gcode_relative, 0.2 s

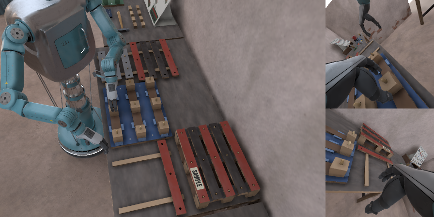R 580 -360 147, 0 0 -100, 98 20 0, 82, tips 15 -2 125, 21 95 126, 4 95 126. L 450 -88 103, 0 1 -100, -72 69 1, 67, tips 15 -5 125, 21 -87 126, 4 -87 125. Base. Camera 1136 -761 1245, -30 55 -78, 85 53 5

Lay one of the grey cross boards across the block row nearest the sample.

T1 G91 G1 X0.0 Y0.0 Z0.0 A0.0 B0.0 C0.0 S82.3
T2 G91 G1 X-12.4 Y29.4 Z19.7 A0.0 B0.0 C0.0 S71.2
